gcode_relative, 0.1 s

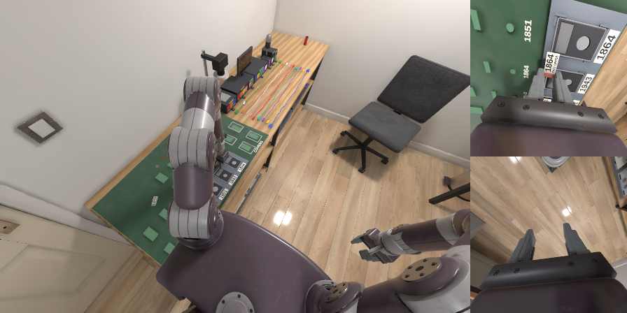R 335 -327 881, 1 0 -100, 46 89 1, 57. L 371 360 862, -1 1 -100, 1 -100 -1, 21. Base. Head 31 56. Camera 3 37 1653, 47 29 -83, 52 -85 0

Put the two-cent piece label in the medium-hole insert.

T2 G91 G1 X11.4 Y-3.8 Z-3.1 A0.0 B0.0 C0.0 S19.6
